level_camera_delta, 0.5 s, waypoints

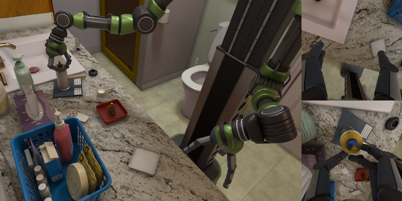R -349 636 867, 8 99 7, 68 -10 73, 13, tips 0 -17 142, 12 27 146, -12 -2 137. L 244 562 349, -27 94 -21, -78 -9 61, 126, tips 0 75 145, 12 -74 147, -12 -74 147. Base. Camera 776, 9 67 74, 99 -13 0

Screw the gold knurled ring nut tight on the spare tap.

R486502514502515500487t500524488i500469489m500500501 L499500501500500500500 B500500500
